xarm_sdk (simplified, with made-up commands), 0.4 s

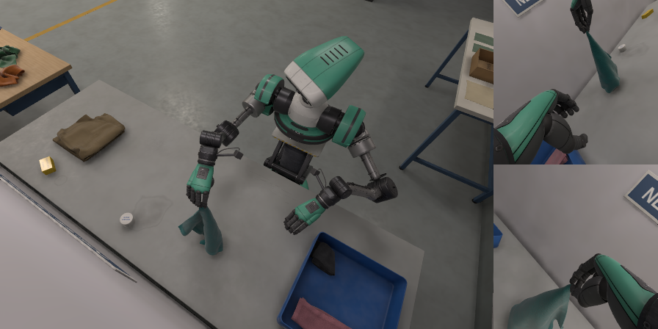R 695 -123 355, 29 9 -95, 91 29 31, 0, tips 14 44 122, 20 58 126, 5 54 123, -12 51 122, -27 54 110. L 548 176 252, 23 -13 -97, -84 48 -26, 47, tips 15 -16 124, 21 -77 126, 4 -78 125, -13 -79 122, -27 -81 109. Base. Camera 978 168 1161, -51 -25 -82, -50 86 5
right.set_servo_cartesian([694.7, -122.5, 355.3, 162.2, 0.2, 108.0])
right.set_gripper_position(0)
right.move_thumb(14.3, 43.9, 121.6)
right.move_index(20.5, 57.9, 125.6)
right.move_middle(4.7, 53.8, 123.4)
right.move_ring(-12.4, 51.4, 121.7)
right.move_little(-27.3, 54.0, 109.6)
left.set_servo_cartesian([548.2, 175.7, 252.3, -165.0, 0.1, -119.6])
left.set_gripper_position(413)
left.move_thumb(14.9, -15.9, 124.4)
left.move_index(20.6, -77.3, 125.5)
left.move_middle(4.1, -77.7, 125.4)
left.move_ring(-12.6, -78.9, 121.7)
left.move_little(-27.1, -80.6, 109.2)
base.move(0.0, 0.0, 0.0)

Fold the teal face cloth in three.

right.set_servo_cartesian([666.1, -97.5, 394.6, 161.0, 0.2, 104.1])
right.move_thumb(16.4, 52.3, 117.9)
right.move_index(19.9, 48.5, 122.1)
right.move_middle(4.7, 53.3, 123.1)
right.move_little(-27.3, 54.9, 109.6)
left.set_servo_cartesian([548.2, 175.8, 252.5, -165.0, 0.1, -119.6])
left.set_gripper_position(418)
left.move_thumb(15.0, -15.8, 124.4)
left.move_middle(4.3, -78.4, 125.4)
left.move_ring(-12.6, -79.5, 121.6)
left.move_little(-27.2, -80.4, 109.2)
base.move(0.0, -0.2, 0.0)
